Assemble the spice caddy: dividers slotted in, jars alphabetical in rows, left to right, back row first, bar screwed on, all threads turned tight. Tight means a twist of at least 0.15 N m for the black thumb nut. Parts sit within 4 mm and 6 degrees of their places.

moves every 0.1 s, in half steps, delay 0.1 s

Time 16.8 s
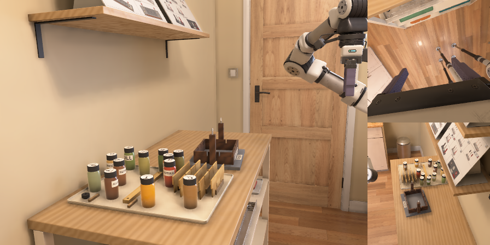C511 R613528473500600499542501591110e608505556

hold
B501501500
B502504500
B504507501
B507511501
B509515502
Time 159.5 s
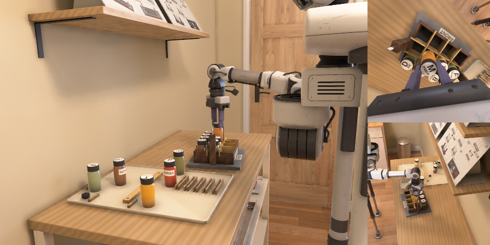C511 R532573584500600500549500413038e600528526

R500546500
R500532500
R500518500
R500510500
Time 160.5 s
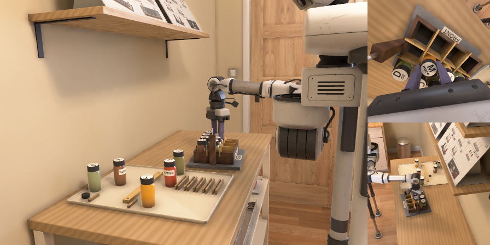C511 R532585584500600500549500413038e601534526

hold
hold
hold
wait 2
R500478500
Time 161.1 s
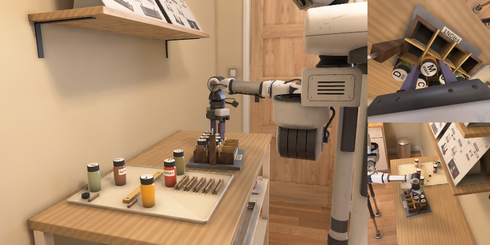C511 R532585584500600500549500413052e601534526

R497454497
R488440489
R473444481
R449464464
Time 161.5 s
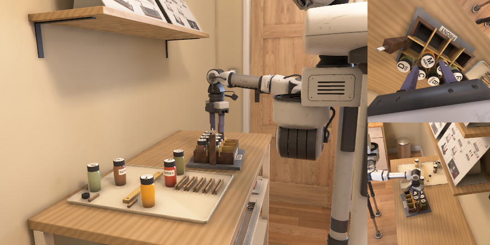C511 R530575583500600500549500413052e600530526

R428482448
R416494437
R415498435
R414500437
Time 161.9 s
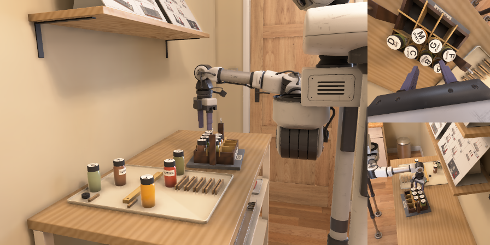C511 R515572571500600500549500413052e594526527

R414500437
R412498435500500500500e445484506
R414498434
R414498434
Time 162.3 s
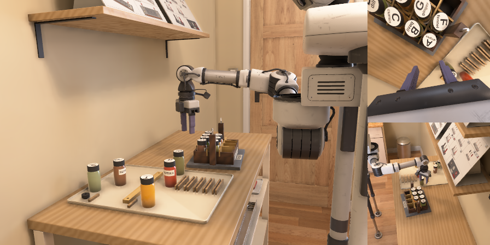C511 R497571558500600500549500413052e583524529

R414500437
R414498437
R414498437
R414498437
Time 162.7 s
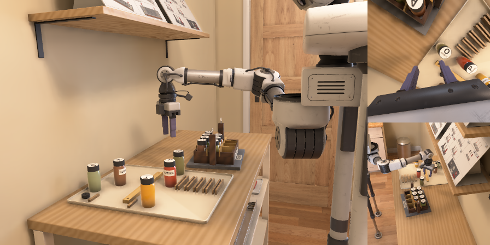C511 R478571544500600500549500413052e569522529

R414500437
R412500435
R412498435
R414498437
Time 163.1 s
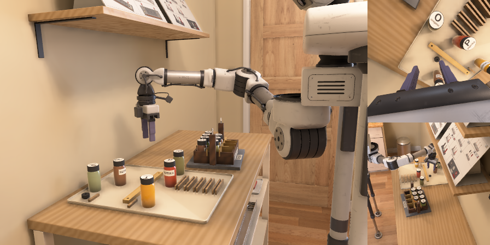C511 R460571530500600500549500413052e552522528

R416500437
R419504440
R426510445
R448520463
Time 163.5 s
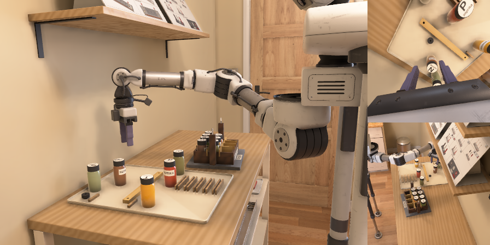C511 R442571517500600500549500413052e534522522

R472526479
R491520492
R497508497
hold
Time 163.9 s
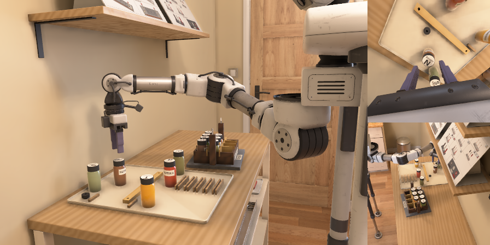C511 R437575513500600500549500413052e527524519

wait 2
R498514501
R498530501
R500544500
R500548500
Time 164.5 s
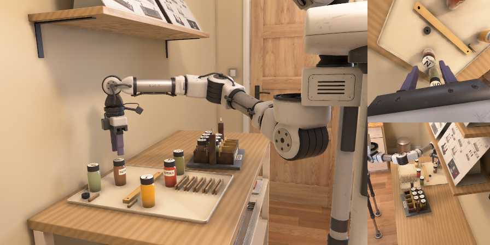C511 R437578513500600500549500413052e527526520

R500542500
R500530500
R500514500
hold
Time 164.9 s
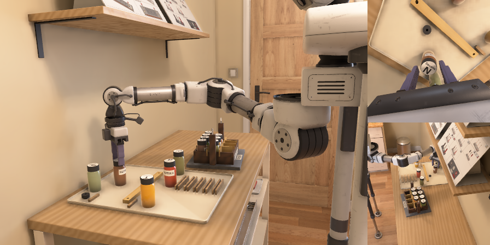C511 R437587513500600500549500413052e527530521

hold
R500500500500500500460
R500500500500500500460
R500500500500500500460
R500500500500500500460
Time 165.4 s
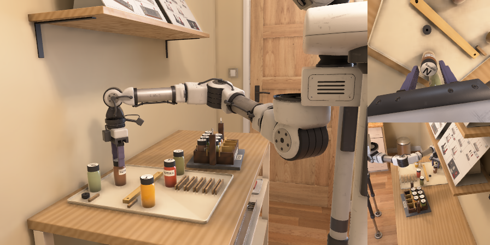C511 R437587513500600500549500413050e527530521

R500500500500500500462
hold
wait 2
R500476500
R503452503
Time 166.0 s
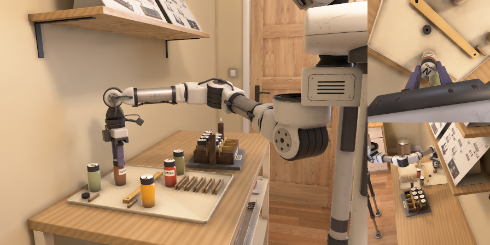C511 R437587513500600500549500413038e527530521

R513434510
R529430523
R550442542
R570460559
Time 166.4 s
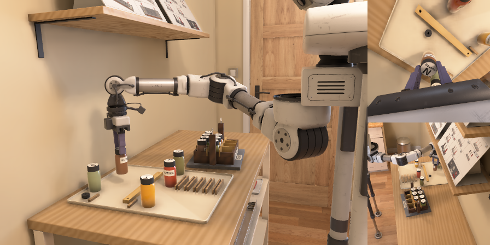C511 R440575515500600500549500413038e530524521

R580472568
R583474569
R583474569
R583474569
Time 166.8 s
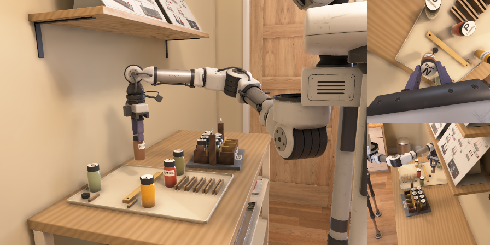C511 R455568529499600500549500413038e546521526

R583474569
R583474569
R583474569
R582472570
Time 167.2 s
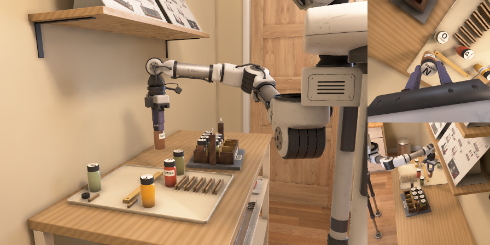C511 R473563543500600500549500413038e561519528

R583474569
R583474569
R583474569
R583474569
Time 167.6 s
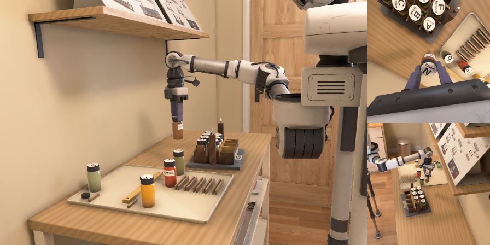C511 R491557558500600500549500413038e574518528

R582474570
R582472570
R582472570
R583474569
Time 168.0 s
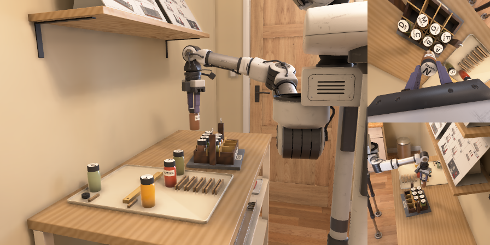C511 R508552573500600500549500413038e582517527

R583476569
R582480567
R575488562
R563502554
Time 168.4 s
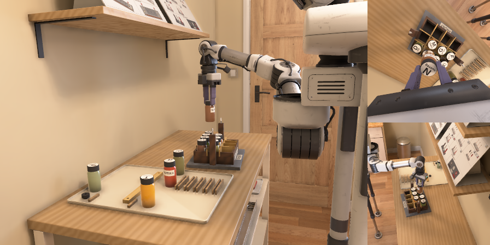C511 R526547588500600500549500413038e585517526

R541528536
R521552519
R508556506
R501546502
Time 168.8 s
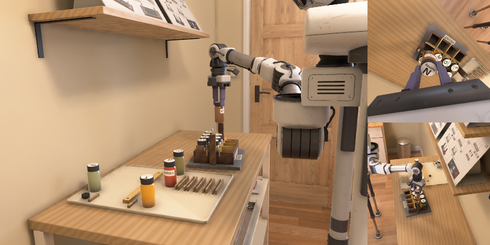C511 R535552596500600500549500413038e587520527

R499526498
hold
hold
hold
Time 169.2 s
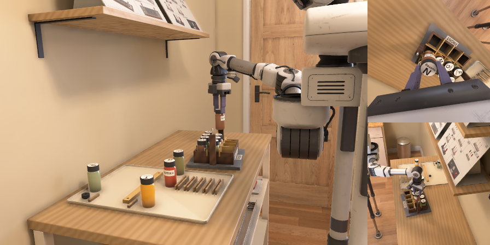C511 R536559596500600500548500413038e590523527

hold
R499520498
R499540498
R499550498
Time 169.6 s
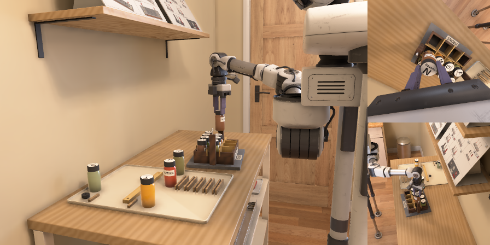C511 R535561596500600500549500413038e590523527

R500548500
R502550499
R502552499
R500558500
